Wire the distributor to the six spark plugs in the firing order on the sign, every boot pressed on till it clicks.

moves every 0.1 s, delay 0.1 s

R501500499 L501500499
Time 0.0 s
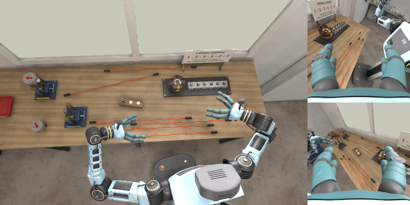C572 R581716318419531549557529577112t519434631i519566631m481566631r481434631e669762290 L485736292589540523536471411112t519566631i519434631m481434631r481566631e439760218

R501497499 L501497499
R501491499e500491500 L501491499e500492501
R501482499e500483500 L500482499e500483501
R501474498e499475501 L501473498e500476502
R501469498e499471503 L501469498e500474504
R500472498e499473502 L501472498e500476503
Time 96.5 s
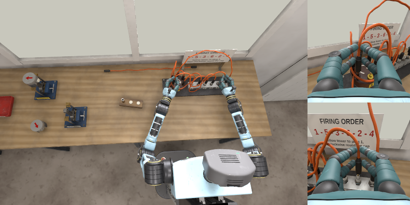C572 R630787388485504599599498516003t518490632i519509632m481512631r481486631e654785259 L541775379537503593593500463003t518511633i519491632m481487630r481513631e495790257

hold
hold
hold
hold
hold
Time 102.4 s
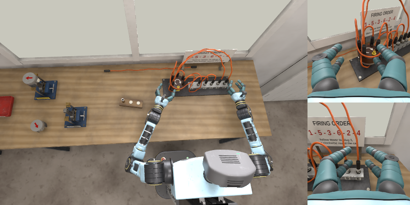C572 R645780374492511599600500508032t518476631i519524631m481524631r481476631e665780246 L527779362539520590590511458090t518555632i519448632m481448632r481552632e478787245

R538464480492508500500 L455486482488505520500
R539464480491509500500 L454487485489505520500
R539464481491509500500 L453487488489505520500
R538464482491509500500 L453488490489505520500
R538464482490509499500 L453489492490506520500
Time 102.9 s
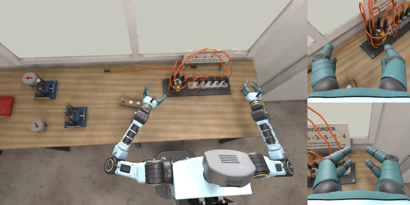C572 R662766366504524597600500496032t518476631i519524631m481524631r481476631e681764241 L507774355536546581581528448112t518566631i519434631m481434631r481566631e454768244

R537464482489508499500 L453491492490506520500
R537464481489508499500 L453492492491507520500
R537464481489507498500 L453492492491507520500
R538465480488506498500 L453494492491508520500
R538465480488505498500 L453496492492509520500
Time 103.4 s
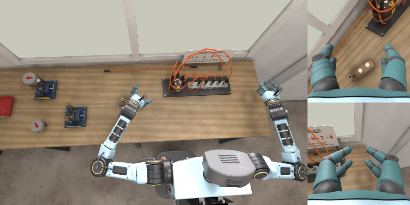C572 R679751359515539591599496485032t518476631i519524631m481524631r481476631e687751237 L487771351526567570564542436112t518566631i519434631m481434631r481566631e442747244

R537464479488503499500 L454499491492509520500
R536464477488501500500 L455503490492510519500
R534464475488498500500 L456506488491510519500e497485496
R532465473488496501500 L458510485491511518500e499494496
R528465470489494502500 L461514482491512517500
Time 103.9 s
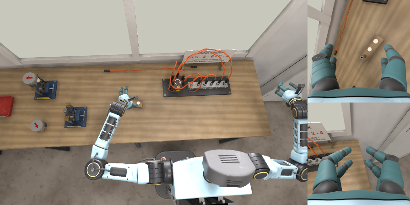C572 R694736350517555582599492485032t518476631i519524631m481524631r481476631e689746239 L467772347514581557540548422112t518566631i519434631m481434631r481566631e438733242

R520468467489492503500 L467519480491512516500
R510473464490491504500 L473522479491511516500
R497482465491491505500 L480523479492510514500
R488490469492492505500e500499498 L485523480493508512500
R482497474494493505500e499502495 L489522481494507510500
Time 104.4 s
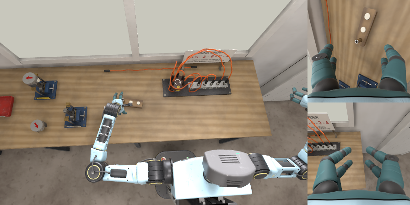C572 R699725335504567574600495499032t518476631i519524631m481524631r481476631e691742241 L454781338503590544514543411112t518566631i519434631m481434631r481566631e439736239

R480501478495495504500 L492520482495505508500
R481503482497496503500 L494517485
R484504486 L496514488498501502500
R490503491499499501500 L497509492499501501500
R495501495
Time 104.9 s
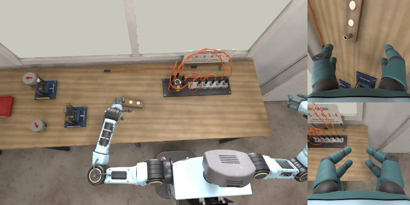C572 R691726327496571570600499506032t518476631i519524631m481524631r481476631e690745239 L451789332498592539505539408112t518566631i519434631m481434631r481566631e440742235

hold
hold
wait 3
L501500498
hold
hold
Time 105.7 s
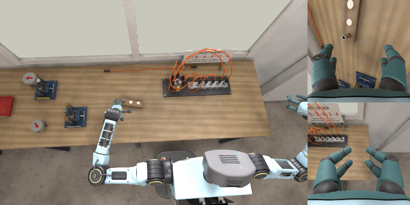C572 R690726327496572570600500506032t518476631i519524631m481524631r481476631e690745239 L451790331498592538505539408112t518566631i519434631m481434631r481566631e440743234

hold
L500499499
B506502500
B515506500
B526509500
B536513500
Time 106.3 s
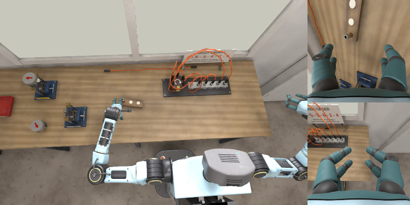C572 R689726329496571570600500506032t518476631i519524631m481524631r481476631e688745242 L450789334498592539504539408112t518566631i519434631m481434631r481566631e439743237

B545516500
B551518500
B555519500
B557520500
B556520500
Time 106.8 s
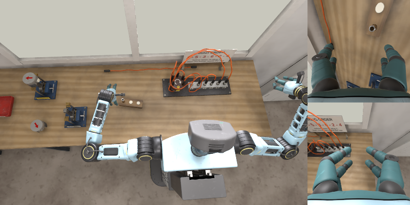C572 R678726357496572570600500506032t518476631i519524631m481524631r481476631e679745266 L439790361498592538505539408112t518566631i519434631m481434631r481566631e429743261

B554519500
B549518500
B543516500
B535512500
B525509499
